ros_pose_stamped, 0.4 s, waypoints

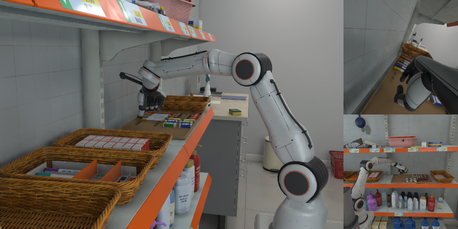R 693 -423 53, 28 -17 -95, 3 -98 19, 3, tips 24 49 154, 25 85 157, 9 62 105, -14 57 94, -30 55 85. Base. Camera 227 1009 357, 22 -96 -19, -97 -23 1
pose: {position: {x: 0.6932, y: -0.4232, z: 0.0527}, orientation: {x: 0.986, y: 0.026, z: 0.138, w: 0.091}}
gripper: {position: 0.0031}
thumb: {thumb_x: 0.0242, thumb_y: 0.0489, thumb_z: 0.1542}
index: {index_x: 0.0252, index_y: 0.0846, index_z: 0.1566}
middle: {middle_x: 0.0092, middle_y: 0.0619, middle_z: 0.1051}
ring: {ring_x: -0.0141, ring_y: 0.0569, ring_z: 0.0942}
little: {little_x: -0.0303, little_y: 0.0554, little_z: 0.0848}
base: {forward: 0.0000, left: 0.0000, turn_left: 0.000}

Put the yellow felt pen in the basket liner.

pose: {position: {x: 0.6896, y: -0.5556, z: 0.0257}, orientation: {x: 0.983, y: 0.025, z: 0.150, w: 0.102}}
thumb: {thumb_x: 0.0242, thumb_y: 0.0486, thumb_z: 0.1539}
index: {index_x: 0.0251, index_y: 0.0836, index_z: 0.1560}
middle: {middle_x: 0.0089, middle_y: 0.0625, middle_z: 0.1046}
ring: {ring_x: -0.0145, ring_y: 0.0570, ring_z: 0.0942}
little: {little_x: -0.0299, little_y: 0.0554, little_z: 0.0850}
